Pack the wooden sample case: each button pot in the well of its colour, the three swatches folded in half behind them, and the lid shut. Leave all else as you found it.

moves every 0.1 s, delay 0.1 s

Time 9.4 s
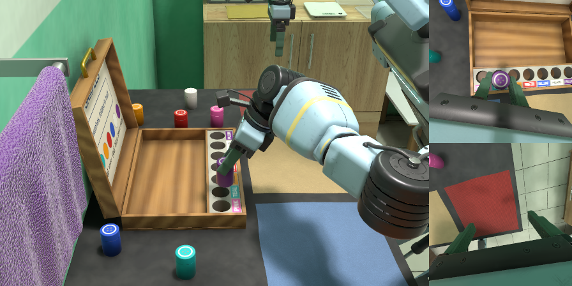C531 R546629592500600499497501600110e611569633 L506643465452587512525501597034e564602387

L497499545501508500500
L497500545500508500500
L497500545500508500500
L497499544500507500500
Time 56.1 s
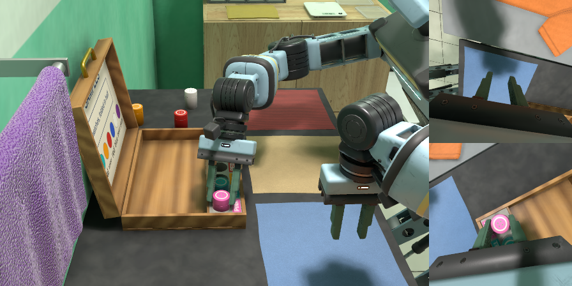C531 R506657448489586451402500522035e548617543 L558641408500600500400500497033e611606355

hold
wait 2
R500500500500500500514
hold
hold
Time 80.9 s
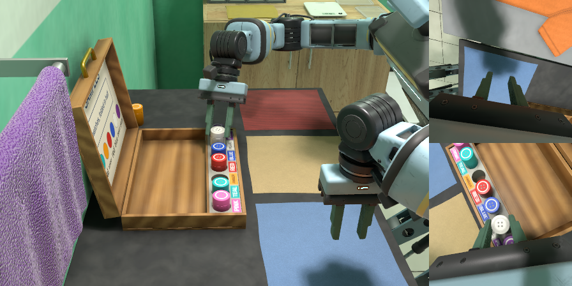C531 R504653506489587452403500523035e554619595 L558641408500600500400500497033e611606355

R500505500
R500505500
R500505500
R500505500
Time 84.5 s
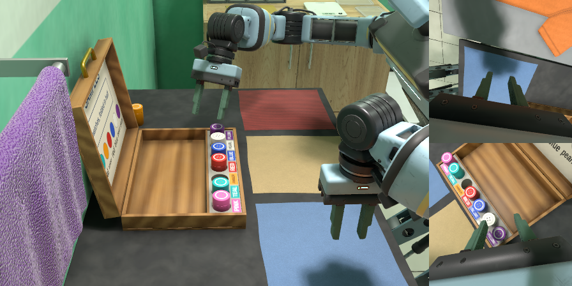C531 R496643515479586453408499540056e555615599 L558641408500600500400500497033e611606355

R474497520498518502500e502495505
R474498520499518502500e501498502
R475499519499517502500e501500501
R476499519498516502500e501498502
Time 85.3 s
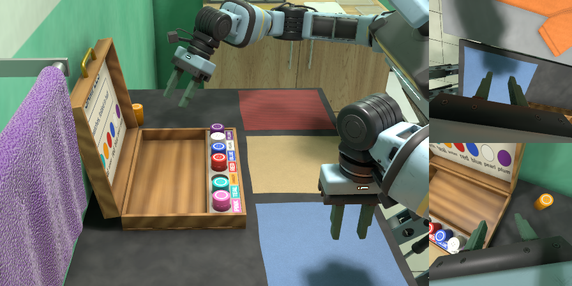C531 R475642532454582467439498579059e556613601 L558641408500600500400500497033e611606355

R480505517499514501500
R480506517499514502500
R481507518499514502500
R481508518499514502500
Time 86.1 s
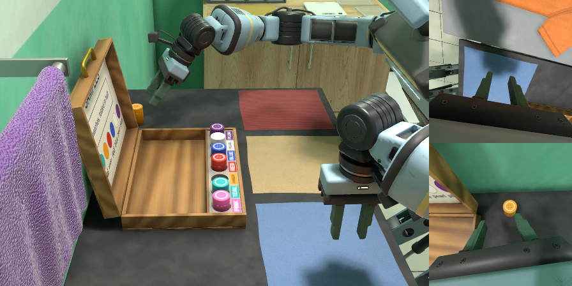C531 R457648547441580487479500598059e553616596 L557641408500600500400500497033e611606355

R491505509500507501500
R494503505500505501500
hold
R499500501
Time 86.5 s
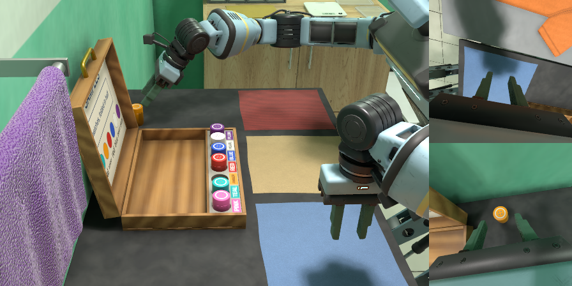C531 R453650551439579493488500599059e553616594 L557641408500600500400500497033e611606355

hold
hold
R499501500
R497503500
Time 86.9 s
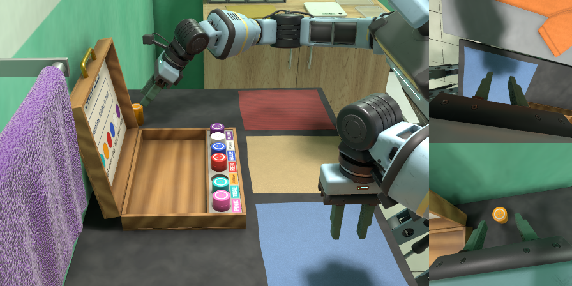C531 R453650551439579493488500599059e553616594 L558641408500600500400500497033e611606355

R495506499
R494509499
R492512499
R490513499
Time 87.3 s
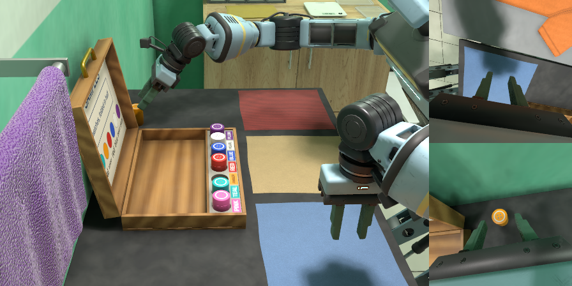C531 R451653551439579493488500599059e552617592 L558641408500600500400500497033e611606355

R490511499e497500490
R492509498
R495506499
R497505499
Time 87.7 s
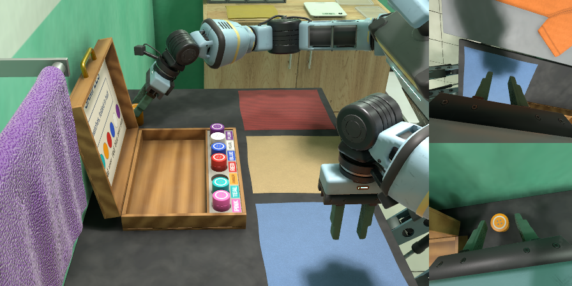C531 R447658550439579493488500599059e550618588 L558641408500600500400500497033e611606355

hold
hold
R500500500500500500494
hold
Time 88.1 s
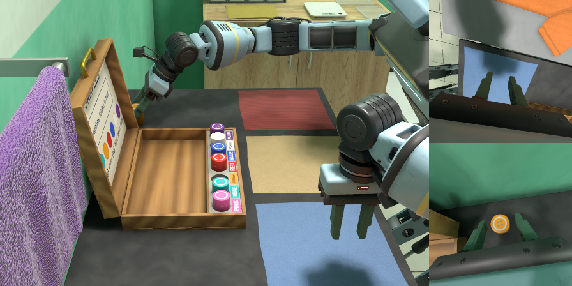C531 R446659550439579493488500599058e550618587 L558641408500600500400500497033e611606355

R500500500500500500494
hold
R500500501500500500494
hold
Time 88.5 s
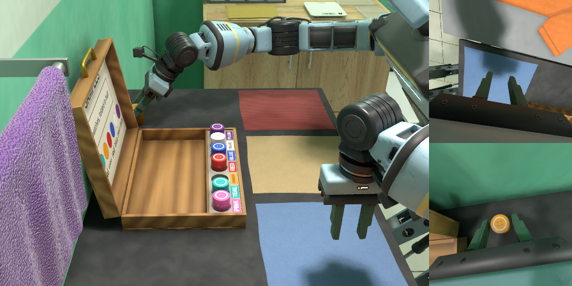C531 R446659550439579493488500599041e550618586 L558641408500600500400500497033e611606355

R500500500500500500494
hold
R500500500500500500494
hold
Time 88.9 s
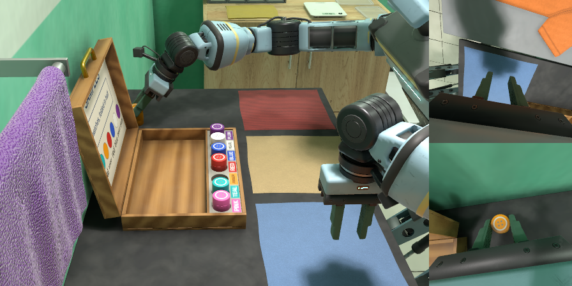C531 R446659550439579493488500599035e550618587 L558641408500600500400500497033e611606355

R500500500500500500494
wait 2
R500496500
R500490500
R502483500
R505478500
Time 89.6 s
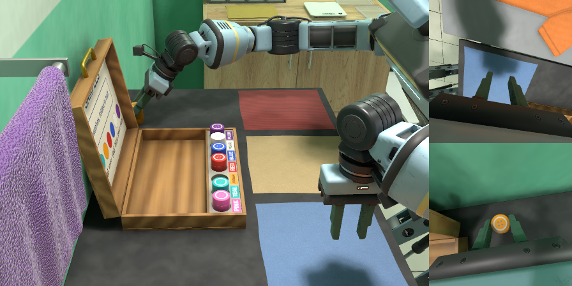C531 R446656550439579493488500599035e550617587 L557641408500600500400500497033e611606355

R510475499499499500500
R515474495499497500500
R523477491500494500500
R528481485500491499500e509494520
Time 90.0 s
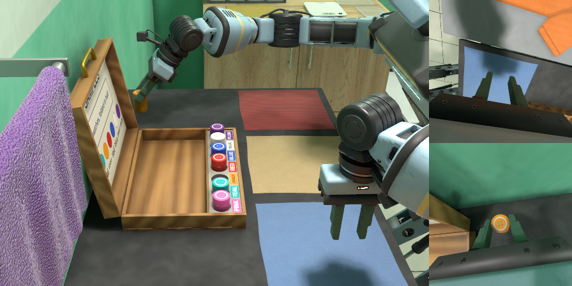C531 R450647549439578491486501599035e551614591 L557641408500600500400500497033e611606355

R528488481500490499500e507495516
R525495479500489499500e505499511
R522500476500488500500e504501508
R521499473500487500500e502501504
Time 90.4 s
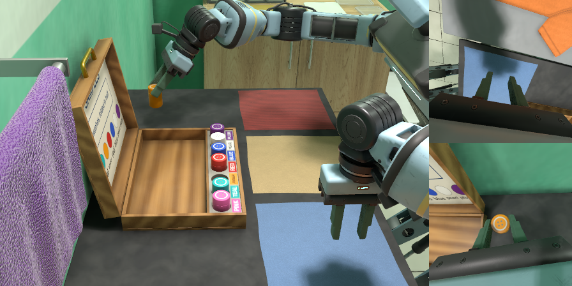C531 R462641542441579483472500596035e554612599 L558641408500600500400500497033e611606355

R521499471500485500500
R521499469500485499500
R520499468500485499500
R520499467500484500500
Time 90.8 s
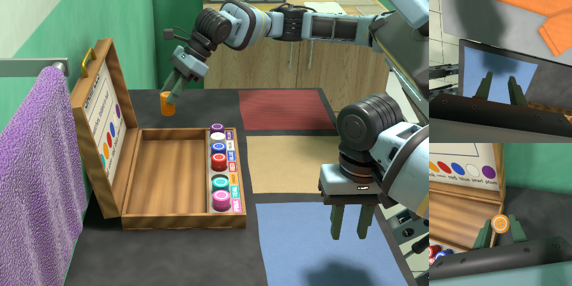C531 R472641530446579471453500588035e555613599 L558641408500600500400500497033e611606355

R519500468500484500500
R519501468500485500500
R519501467499485500500
R519500467499484500500e495500489
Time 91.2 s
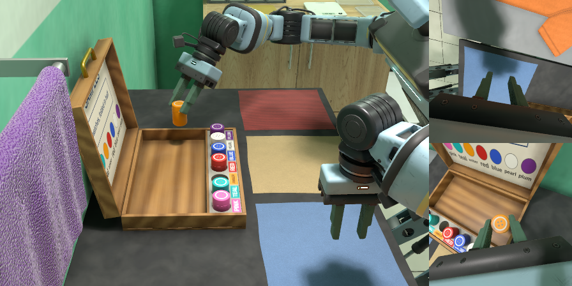C531 R480640515454579459433500574035e553615596 L558641408500600500400500497033e611606355

R519499464500482500500
R519499463500482500500
R520501462500482499500
R519501463500482500500
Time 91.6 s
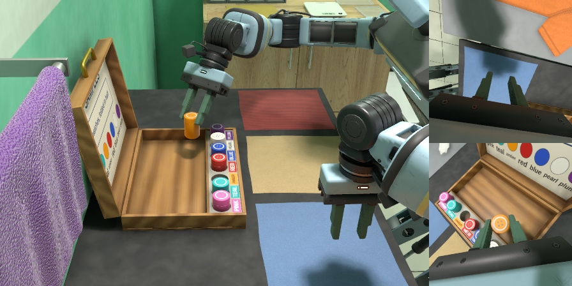C531 R489640500466579448416500555035e551615590 L558641408500600500400500497033e611606355

R519501463500482500500
R518501465500483500500
R517501468500486500500e495499479
R516501471500488500500e496498480
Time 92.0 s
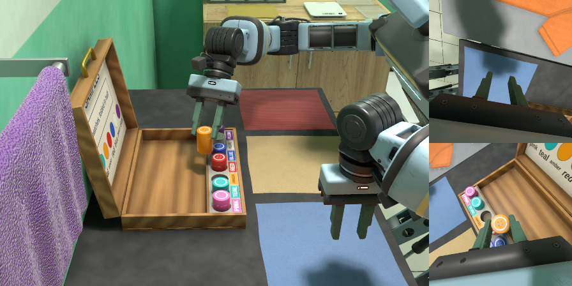C531 R497641484482579441405500531035e548617580 L558641408500600500400500497033e611606355

R513501476500491500500e497499483
R511502481500494500500
R508507488500497500500
R506511492
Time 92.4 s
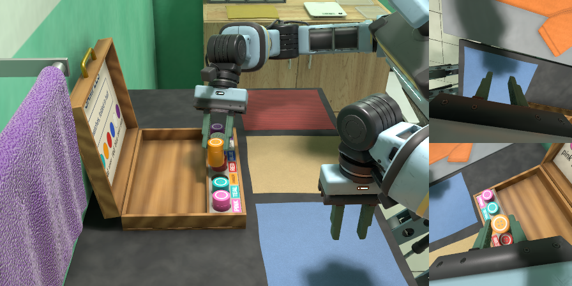C531 R503642474490579440401500517035e547616572 L558641408500600500400500497033e611606355

R503513496
R502512498
R501507500
hold
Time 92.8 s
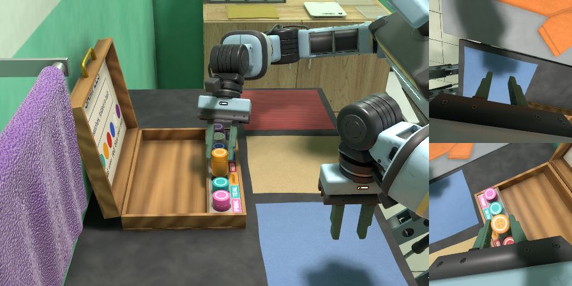C531 R505646471491579439401500516035e547619571 L557641408500600500400500497033e611606355

hold
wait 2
R499502500
R499503500
R500504500
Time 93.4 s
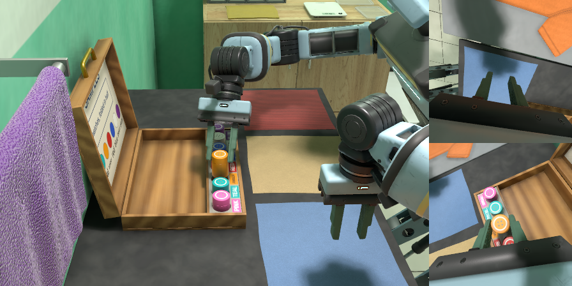C531 R505647471490579439401500516035e547620571 L558641408500600500400500497033e611606355

R500505500
R500505501
R500505501
R500505500
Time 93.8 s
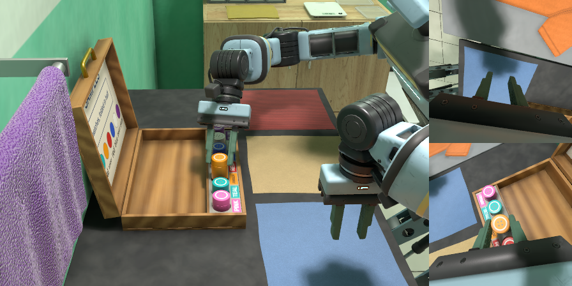C531 R505649471491579439401500516035e547621571 L558641408500600500400500497033e611606355

R500505500
R500505500
R500505500
R500505500
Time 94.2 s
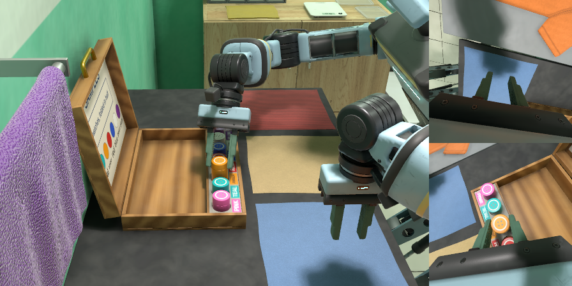C531 R505652471491579439401500516035e547622571 L558641408500600500400500497033e611606355

R500505500
R500505500
R500505500
R500505500
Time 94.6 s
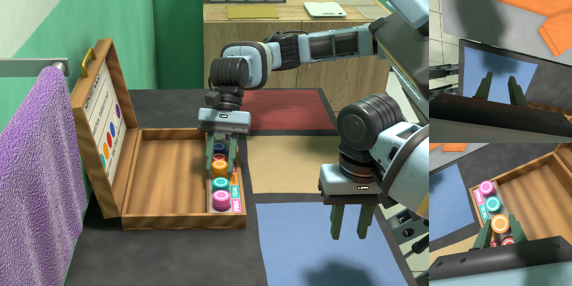C531 R505654471491579439401500516035e548623571 L558641408500600500400500497033e611606355

R500505500
R500505500
R500505500
R500505500
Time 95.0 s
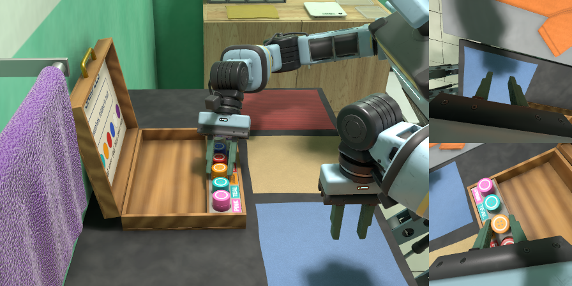C531 R505656471490579439401500516035e548625571 L558641408500600500400500497033e611606355

R500504500
hold
R500500500
hold
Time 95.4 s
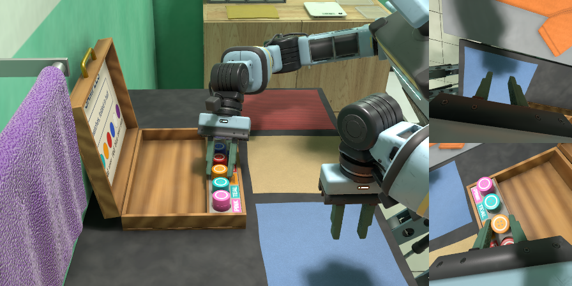C531 R505657471490579439401500516035e548625572 L558641408500600500400500497033e611606355

hold
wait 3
R500500500500500500514
hold
hold
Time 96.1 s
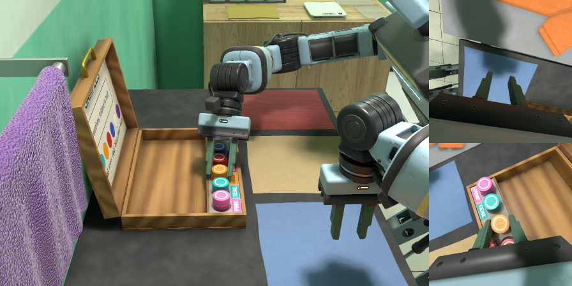C531 R505657471490579439401500516042e548625571 L558641408500600500400500497033e611606355

hold
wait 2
R500494501 L500501500
R500487503 L500503500
R500479504 L500505500
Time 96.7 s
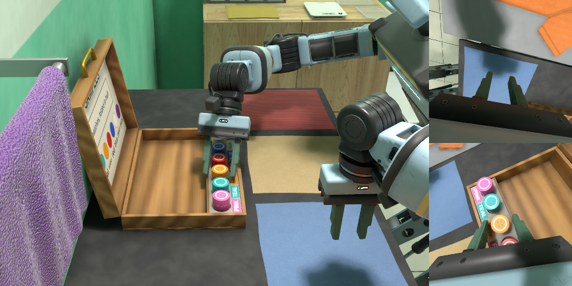C531 R505656472490579439401500516049e548625572 L557641408500600500400500497033e611606355

R501475504 L500507501
R505482502501499500500 L500510501
R510491499504499499497 L500512501500500500503
R518498494508498499500 L500513501
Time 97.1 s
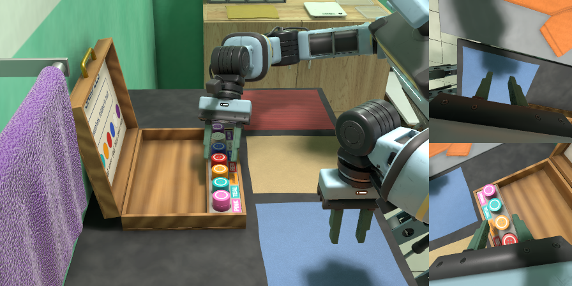C531 R506647473491579440401500515049e547621573 L557644409500600500400500497033e611606355

R526500490512496499500 L500512501
R533501488515496499500e496480479 L500512501
R538501487517495499500 L500512501
R540502486518495499500 L500513501
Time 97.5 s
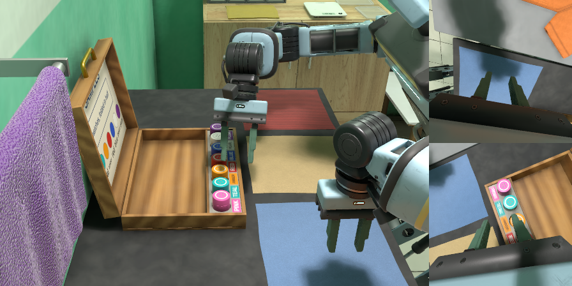C531 R517647470494588453401499511046e546614566 L557650409500600500400500497036e612608354

R540502485518495499500 L500512501500500500504
R539503485516496499500 L499512501
R538505485514496498500 L499512501
R538510484513496498500e506491465 L500512501
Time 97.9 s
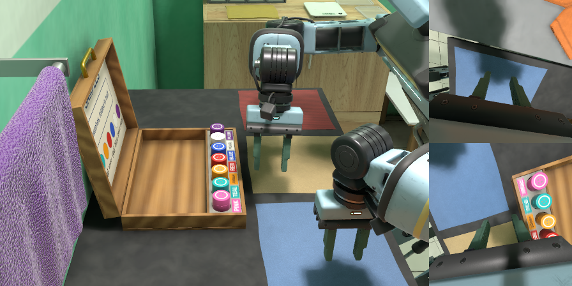C531 R536648463498598480400499503046e546607548 L557656410500600500400500497040e612609354

R539515483513496499500 L500513501
R536521485511497499500 L500512501
R530524489508498499500 L499512501500500500503
R519524494504499500500 L500510501
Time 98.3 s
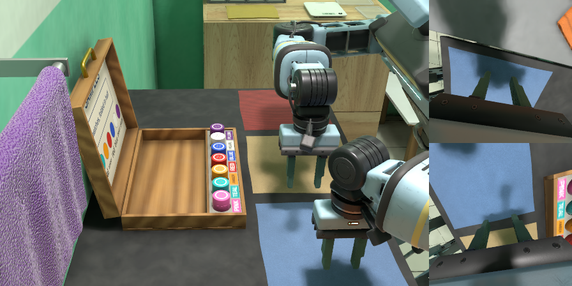C531 R551654457500600496400500498046e549606536 L557661410500600500400500497040e612610354

R510522498 L500508501
R504518500 L500506501
R502513501 L500504501
R501507500 L500502500
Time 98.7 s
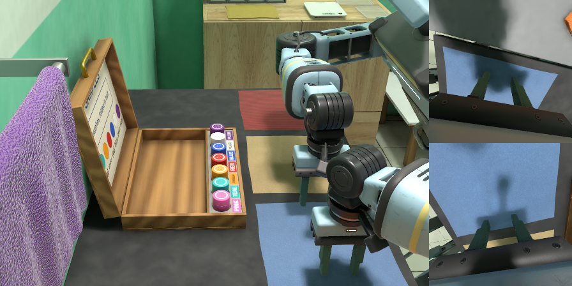C531 R556663455500600500400500497046e550611533 L557664411500600500400500497043e612611355

R500502500
hold
hold
R501503500 L498502500
R501505500 L497505500
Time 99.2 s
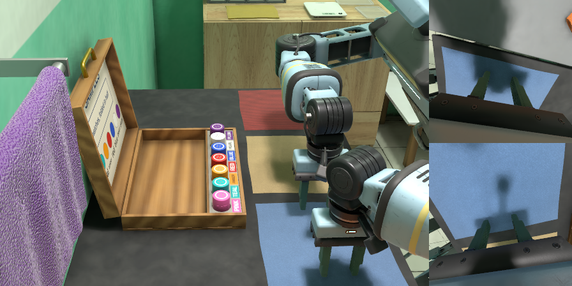C531 R556665456500600499400500497046e550612533 L557665411500600500400500497043e612611355

R501506500 L498506500
R501505500 L499505500
hold
hold
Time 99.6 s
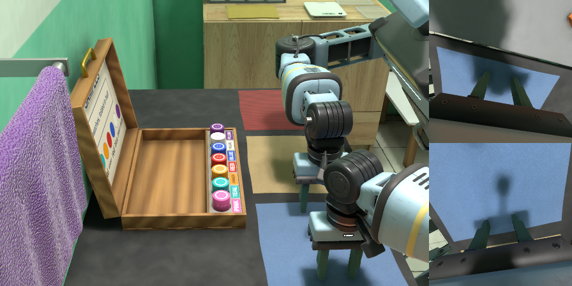C531 R557668456500600499400500497046e550613533 L556667410500600500400500497043e611612355

hold
R499501500 L500501500
R499502500501500500500
R500502500 L500502500
R501502500 L500502499
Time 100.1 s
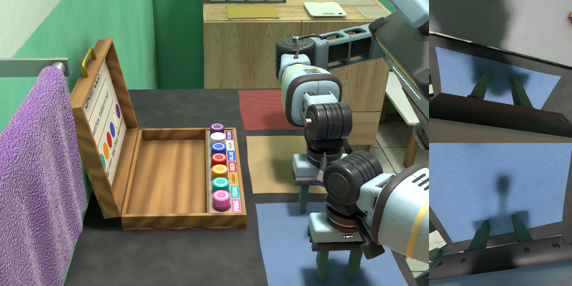C531 R557668456500600500400500497046e551613533 L556668411500600500400500497043e611612355

R500502500 L500502500
R500502500 L500502500
R500503500500500500497 L500502500
R500503500500500500496 L500502500
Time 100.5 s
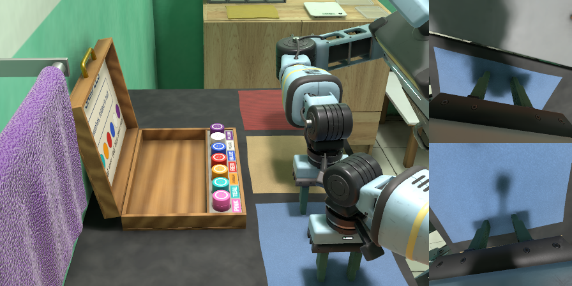C531 R557668456500600500400500497045e551613533 L556668411500600500400500497043e611612355

hold
hold
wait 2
R499502500500500500490 L500502499500500500490
hold
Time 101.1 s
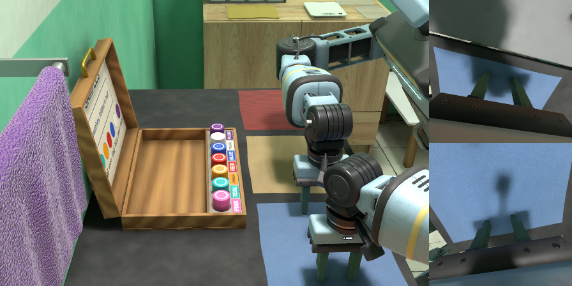C531 R557668456500600500400500497033e551614533 L556668410500600500400500497036e611612355

L500502500
L500502500500500499497
hold
hold
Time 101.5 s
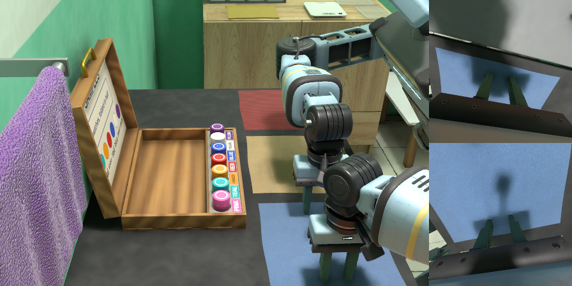C531 R557668456501600500400501497033e551614533 L556668410500600500400500497031e611612355

R499502500500500500490 L500501500500500500490
hold
hold
R500502500500500500497 L500502500
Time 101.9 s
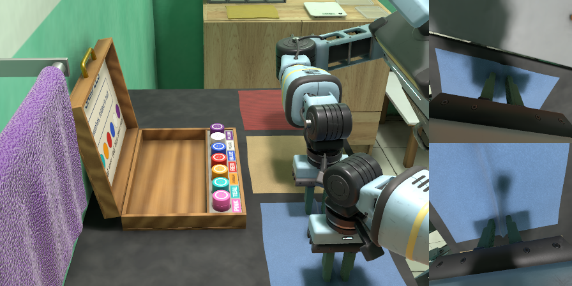C531 R557668456501600500400501497023e551614533 L556668411500600500400500497022e611612355

hold
hold
R500502500500500500490 L500501500500500500490
hold
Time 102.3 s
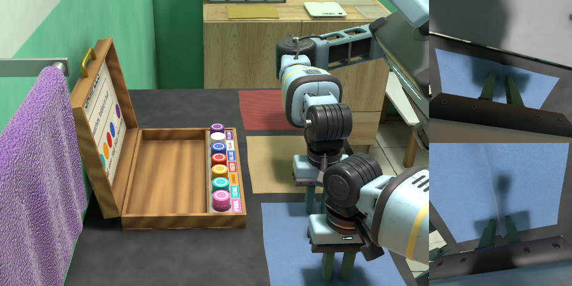C531 R557668455501600500400501497014e551614533 L556668411500600500400500497021e611612355

hold
L500502500500500500497
hold
hold
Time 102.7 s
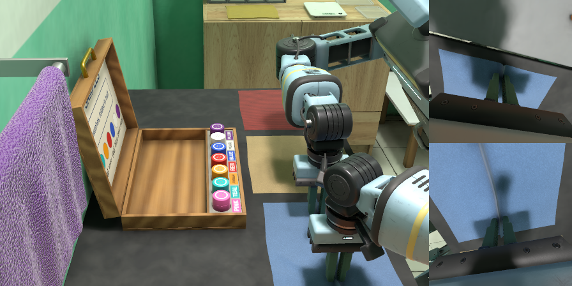C531 R557668455500600500400500497012e551614533 L556668411499600500400499497009e611612355

R500501500500500500494 L500501499500500499495
R500502500500500500494 L500501499500500499495
R499502500500500500495
L500502500
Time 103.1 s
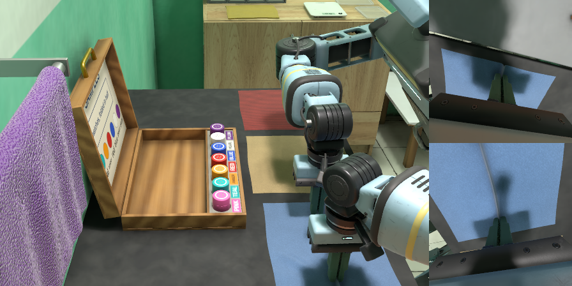C531 R557668455500600500400500497002e551614533 L556668411500600500400500497002e611612355

hold
hold
L500501500
hold
hold
hold
L500502500
hold
hold
L500501500
hold
hold
L500502500
hold
hold
L500501500
hold
hold
hold
L500502500
hold
hold
L500501500
hold
hold
hold
L500502500
hold
hold
L500501500
hold
hold
hold
L500502500
hold
hold
L500501500
hold
hold
hold
hold
L500502500
hold
hold
L500501500
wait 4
L500502500
hold
hold
R499498500 L500499500
R499494500 L500495500
R499488500 L499488500
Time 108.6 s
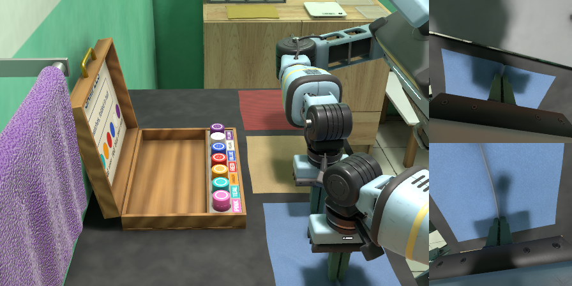C531 R557668456501600500400501497002e551613533 L556668411500600500400500497002e611612355

R499483500 L499482500
R497478500 L499478500
R496474499 L497474501
R494472500500500501500 L495473501
